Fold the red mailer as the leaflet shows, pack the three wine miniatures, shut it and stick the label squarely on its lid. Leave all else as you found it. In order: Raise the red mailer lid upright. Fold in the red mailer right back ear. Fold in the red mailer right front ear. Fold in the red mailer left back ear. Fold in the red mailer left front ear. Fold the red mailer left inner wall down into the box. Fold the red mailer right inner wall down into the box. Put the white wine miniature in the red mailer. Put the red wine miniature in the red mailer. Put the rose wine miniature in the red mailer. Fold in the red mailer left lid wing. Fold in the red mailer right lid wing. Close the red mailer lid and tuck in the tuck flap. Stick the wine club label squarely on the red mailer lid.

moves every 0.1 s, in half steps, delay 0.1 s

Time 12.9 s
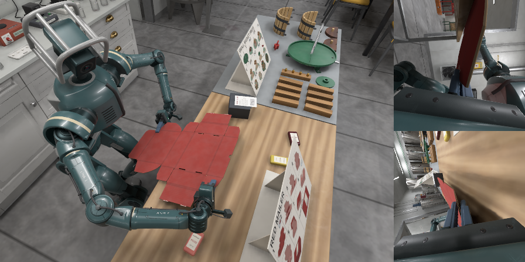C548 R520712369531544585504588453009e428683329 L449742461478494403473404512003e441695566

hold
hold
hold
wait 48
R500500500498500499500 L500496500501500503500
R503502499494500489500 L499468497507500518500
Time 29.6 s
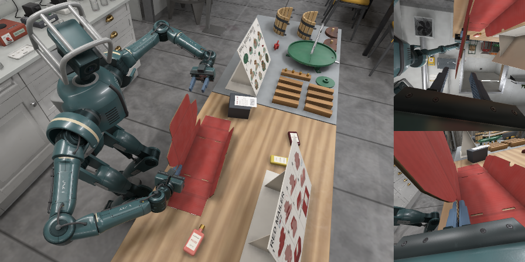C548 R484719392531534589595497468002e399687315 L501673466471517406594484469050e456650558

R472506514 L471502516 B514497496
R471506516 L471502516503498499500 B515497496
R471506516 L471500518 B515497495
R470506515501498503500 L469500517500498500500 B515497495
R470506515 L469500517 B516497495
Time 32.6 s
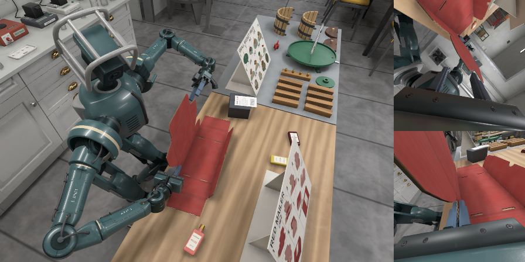C548 R484719392531534589595497468002e406680304 L498686468464521409541416465053e461664565

L493532506484516445500
L494532504482516445500
L492530503482516445500
L491532505482516445500
L493532506484516445500
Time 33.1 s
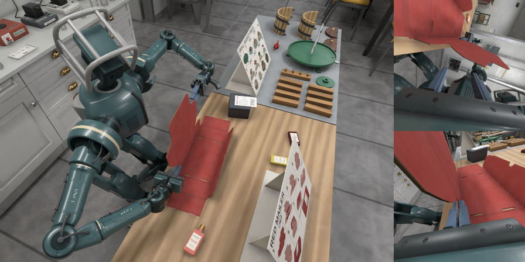C548 R484719392531534589595497468002e406680304 L495695469463526411487404477056e460666565

L496530505485516444500
L496530505483516443500
L494532504482516445503
L494532504482516445500
L494530504482516445500
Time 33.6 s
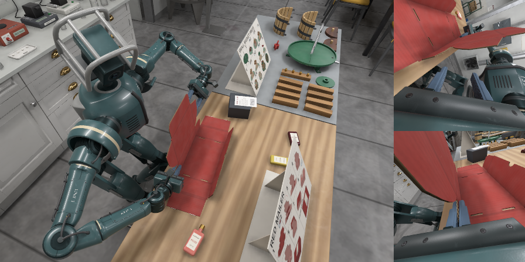C548 R484719392531534588595497468002e406680304 L494704470465532412437423497059e458668566

L494530504484516445500
L496530505485516444500
L496530505485516444500
L494530504482518445500
L494530504482518445500
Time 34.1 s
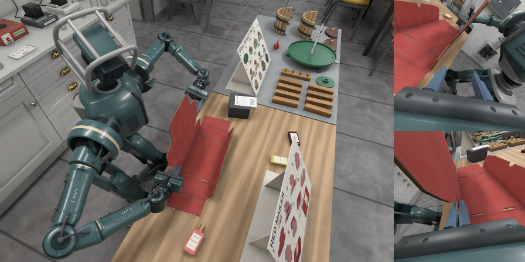C548 R484719392531534588595497468002e406680304 L492712471470535412407467518059e456670567

L496530500485516448500
Re501500498 L491524475490508467500e516496494
L491516449
L510510450501500498500
L528506460
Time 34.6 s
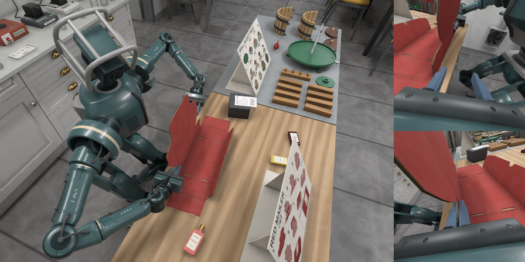C548 R484719392531534588595497468002e406680304 L490719466473536410405504530059e459670566

L544500462500500500500
L549498462
L542498453
L527498442500500500495
L510498435
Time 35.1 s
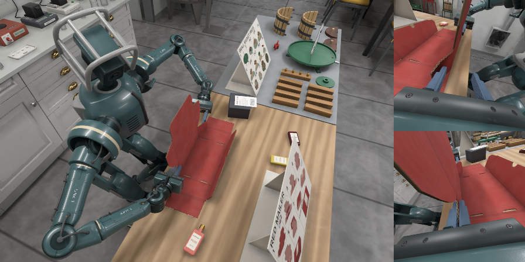C548 R484719392533534588594497466002e405679304 L501720455473536411405504530059e475669558

L498498434500500500486
L491500444e537500470
L486500455500500500482e525498476
L484500467e518498484
L483500478498500499481e510500491
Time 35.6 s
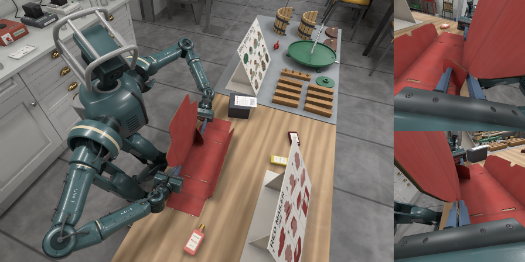C548 R484719392531534589595497468002e406679304 L501720439473536411405503531032e486669549

L486500487
L489500495
L494500498
hold
L498500499
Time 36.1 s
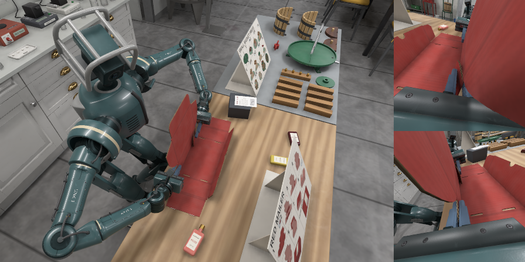C548 R484719392531534588595497468002e406679304 L498720436473536411405504530013e487669548

hold
hold
hold
L500500500500500500510
hold
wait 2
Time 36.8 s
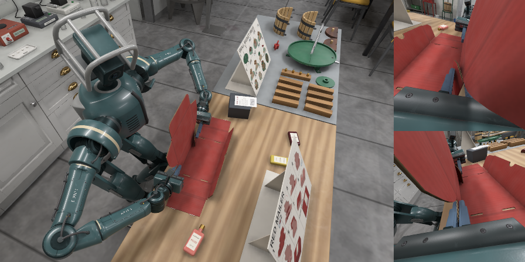C548 R484719392531534588595497468002e406679304 L498720436473536411405504530023e487669548

L506500507499500502514
L517500516
L524500530500500500519
L523500542
L527496549503500499510
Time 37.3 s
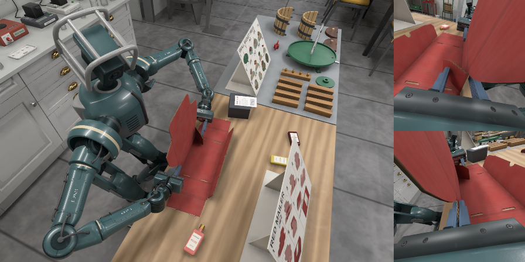C548 R484719392531534588595497468002e406679304 L501720441473536411405503530050e485669549

L537492551507500499500
L551480533516500498500
L566466498524500499500e531446468
L571460476535500493500
L566460474549500488500
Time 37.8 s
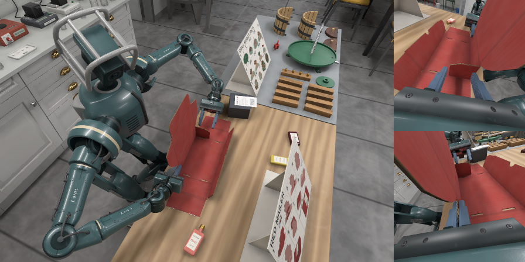C548 R484719392532534588595497467002e406680304 L515714448473548417405500531056e485663549

L563464479552500485500
L568470483547500485500
L578482485535498489500e535464423
L589498486521498496500e540500426
L596508489513500501503e543516420
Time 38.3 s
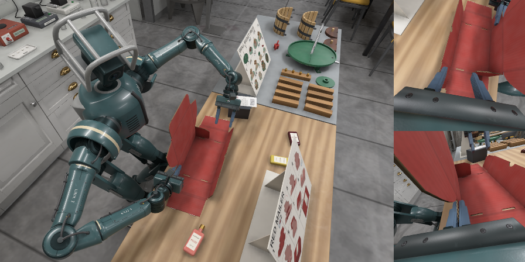C548 R484719392532534588595497468002e406680304 L535706443481580443405498530056e495643528

L601508488510500502500
L594514488509500504500
L580528491507500503500
L551546498504500500500
L512564507
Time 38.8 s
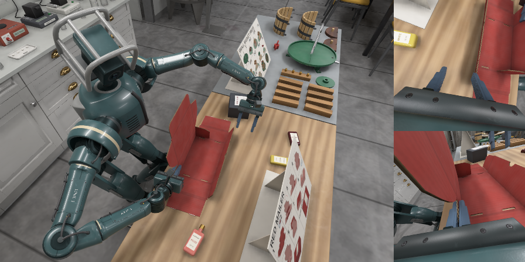C548 R484719392531534589595497468002e406680304 L559711440478584451405493531059e506652504

L479558515
L453532519
L440510518e480468561
L435502514
L435502499
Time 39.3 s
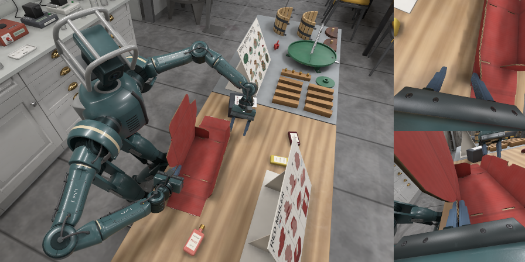C548 R484719392531534589595497468002e406680304 L549721444479585451405493530059e505653512

L436500482
L444498463502500501496
L455498453
L465500448499500502486
L475500450
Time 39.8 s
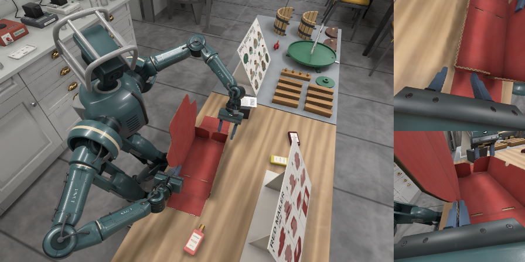C548 R484719392532534588594497467002e406680304 L535721436479585452405493530050e502647517

L486500457499502502481
L493500465500502500500
L498500473500500500490e506498476
L503500482498500499485e503496482
L505500489e505504489
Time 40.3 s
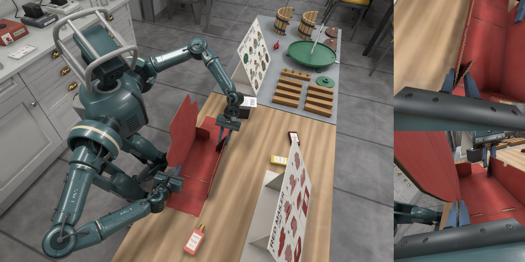C548 R484719392531534589595497467002e405679304 L533721427479585452405493530019e504647510

L500502496499500502500e502504496
L500502500499500502510
hold
hold
hold
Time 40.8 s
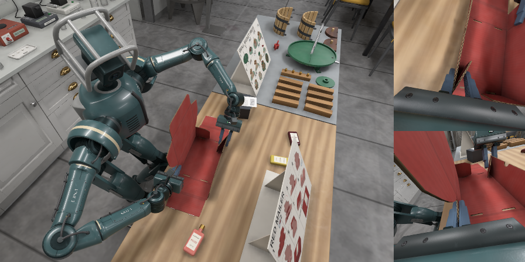C548 R484719392532534588595497467002e406680304 L533721426478585451405493531023e504647508

L501496507500500500514
L502488520
L505476535500500500520
L506462546
L512444549500500500504
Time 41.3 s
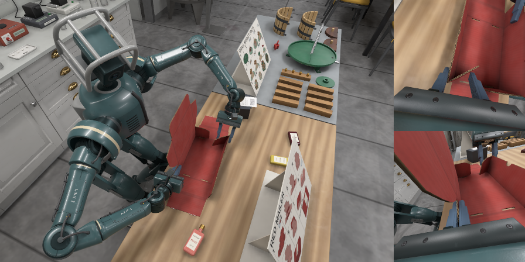C548 R484719392531534589595497468002e406680304 L534717431478585451405493531051e503646512

L521426542
L516436529515484506495
L497476512540456517500e494460469
L484504502556436526500e501466446
L478510501560430528500e507478438
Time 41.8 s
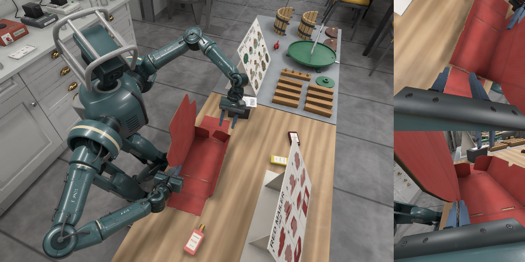C548 R484719392531534589595497468002e406680304 L536704439480589460402484514047e499638515

L477510503563430527495e510494435
L475508502563430527500e513504429
L473508502561430526497e513514427
L471506501560428528500e512520427
L471504501560430528497
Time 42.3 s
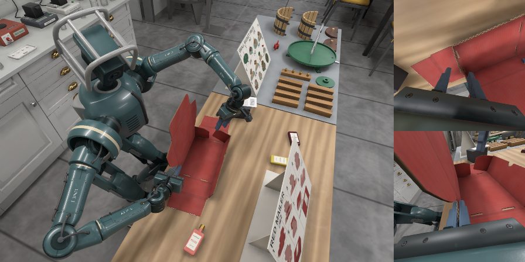C548 R484719392531534589595497468002e406680304 L529707440466594503430476433039e502636497

L470502498560430528500
L476500496548446520500
L490500498524476510500
L497500501
L499500502500500500500
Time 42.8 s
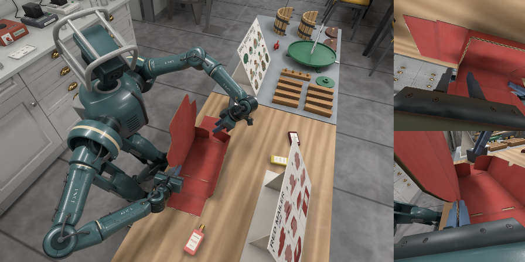C548 R484719392531534589595497468002e406680304 L523707439445582518469500405036e503642481

L500500500
hold
L500518500500500500497
L497550501e513534510
L497572503
L498574504
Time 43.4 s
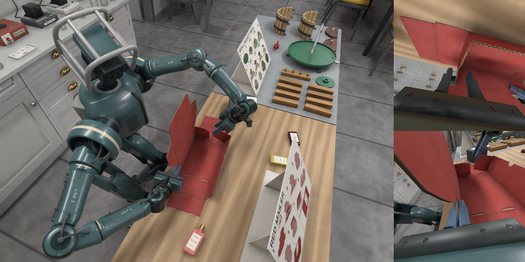C548 R484719392531534589595497468002e406680304 L523712440445582518469501405033e504646482

L497562503498500499495
L493546501e509532508
R500500500501500503500 L488526503500500500497e505520519
R503502499502498505500 L476512505
R503502497502496505500 L468510508500500500497
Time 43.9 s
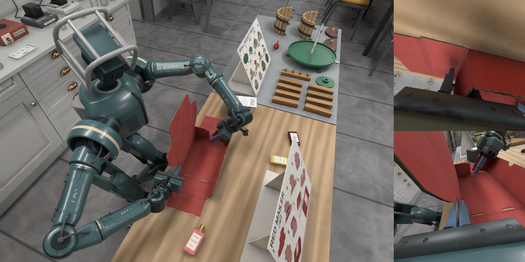C548 R484719392531534589595497468002e406680304 L522726440445582518470500405025e507654484

R503502497502496505500 L464512509
R503504499502498505500 L471510507
hold
hold
hold
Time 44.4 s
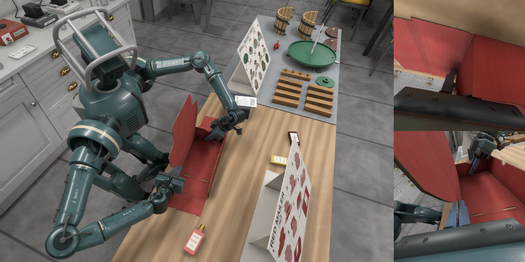C548 R484719392528534590595501470002e407681304 L515727442446583517470500405022e507651490

L496504500501500503496
L496504500501500503491
hold
L496506498501500503487
hold
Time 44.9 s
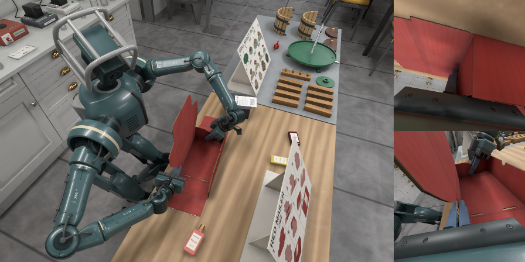C548 R484719392528534590595501470002e407681304 L515727442446583517470500405013e507652490

hold
hold
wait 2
R502504501499500502510
R502504501499500502509
hold
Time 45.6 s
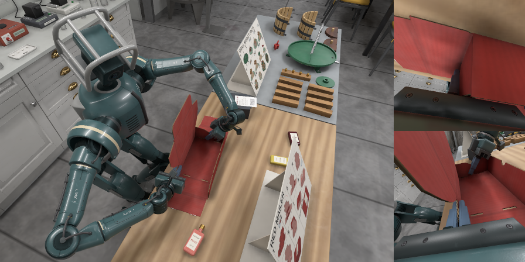C548 R484719392528534590595502470007e407681304 L515727442446583516470500405003e507652490

hold
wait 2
R499498497501500498511
R496494490
R493492480500500496520
R490490467498500495500
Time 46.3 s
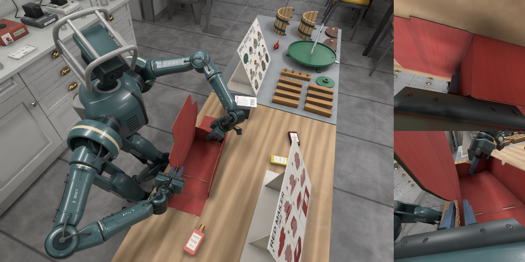C548 R484719392528534590595501470018e406680304 L515727442446583516470500405003e507651490

R486490455499500497513
R482488440
R477486427500500500512
R475486420
R479488428
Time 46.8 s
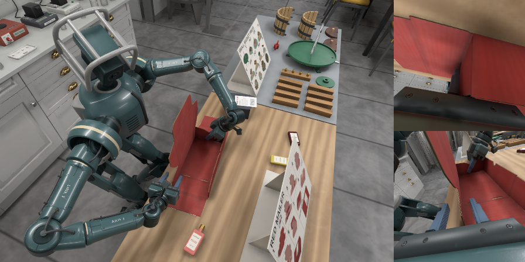C548 R479715377529534589595498470053e397668304 L515727442446583516470500404003e507652490

R488494456
R497498486
hold
hold
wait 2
R499502502
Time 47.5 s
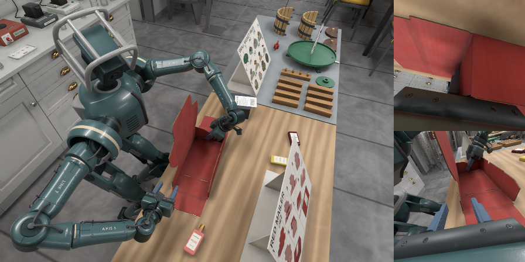C548 R476713367529534589595498470055e393662305 L515727442446583516470500404003e507651490

hold
hold
hold
R471508512500500500503
R440514522499500502505
R430516527
